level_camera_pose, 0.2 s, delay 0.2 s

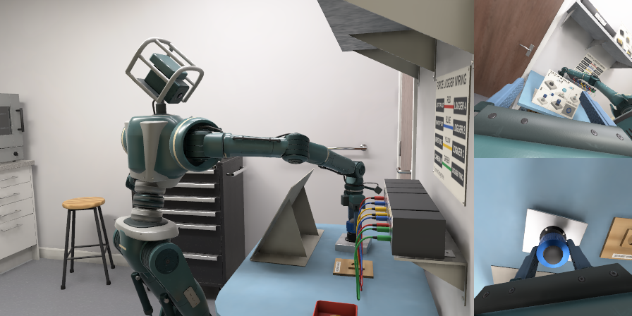R 419 445 1493, 0 100 0, 3 0 -100, 53. L -132 136 1970, 90 7 -43, -38 -36 -85, 110. Base. Camera 528, 0 12 99, 100 3 0
R605611623500600500503500400053 L467534742590507457462464415110 B500500500

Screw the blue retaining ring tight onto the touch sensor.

R605611623501600500425501434043
